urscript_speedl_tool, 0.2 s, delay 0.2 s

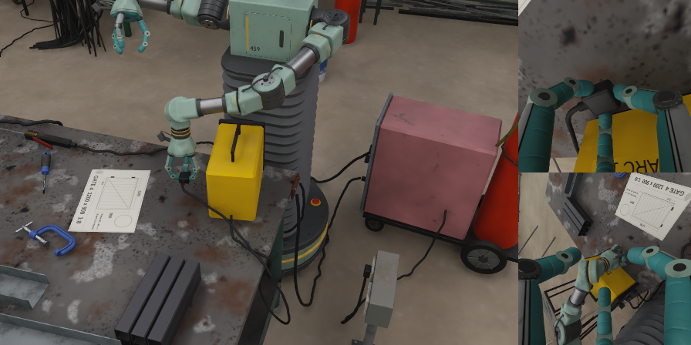R -400 790 1484, 3 73 -68, 19 67 72, 62, tips 0 -39 147, 34 19 146, -34 19 147. L -238 1167 1317, 0 99 -14, 7 14 99, 30, tips 0 19 144, 21 -11 145, -23 -12 145. Camera 2003, 0 66 75, 100 -1 0

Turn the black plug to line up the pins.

speedl(in_tool([0.000, 0.000, 0.000, 0.00, 0.00, 0.00]), a=5) # right
rq_move(144) # right
set_thumb([0.000, 0.000, 0.000]) # right
set_index([0.000, 0.000, 0.000]) # right
set_middle([0.000, 0.000, 0.000]) # right
speedl(in_tool([-0.002, -0.001, -0.192, -0.78, 0.10, -0.68]), a=5) # left
rq_move(203) # left
set_thumb([0.000, 0.000, 0.000]) # left
set_index([-0.005, -0.005, -0.005]) # left
set_middle([0.000, 0.000, 0.000]) # left
